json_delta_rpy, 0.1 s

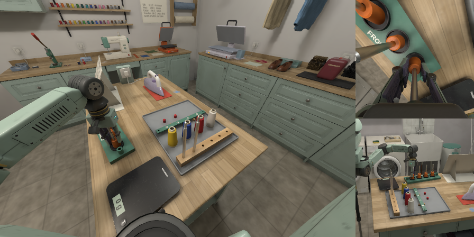R 664 84 949, 0 0 -100, -34 -94 0, 29. Base. Head -24 40. Camera 234 -34 1356, 70 -31 -64, -40 -91 0

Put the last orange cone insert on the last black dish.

{"arm": {"grip": 0.00}}
